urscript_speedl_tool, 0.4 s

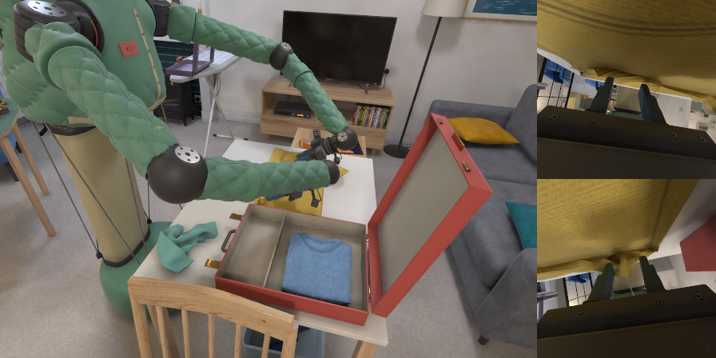R 32 633 832, -80 56 20, -24 0 -97, 40. L 148 632 1072, -80 56 19, -23 0 -97, 40. Base. Camera 668, 2 57 82, 100 -3 0

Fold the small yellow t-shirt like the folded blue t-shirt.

speedl(in_tool([0.008, 0.000, -0.104, 0.00, 0.39, 0.00]), a=5) # right
rq_move(161) # right
speedl(in_tool([0.002, -0.001, -0.095, 0.00, 0.37, 0.00]), a=5) # left
rq_move(162) # left
set_base([0.000, 0.000, 0.000])
